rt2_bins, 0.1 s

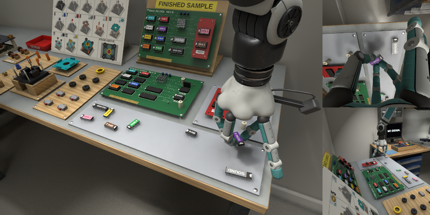R 582 -120 53, 0 0 -100, -81 59 0, 13, tips 0 -15 146, 101 -33 139, 8 12 146, -8 12 146, -101 -33 139. Camera 269 -257 406, 48 60 -64, 74 -67 -7

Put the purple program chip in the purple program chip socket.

0 130 148 129 128 128 101 255 128 128 128 128 128 128 128 128 128 128 128 128 128 128 128
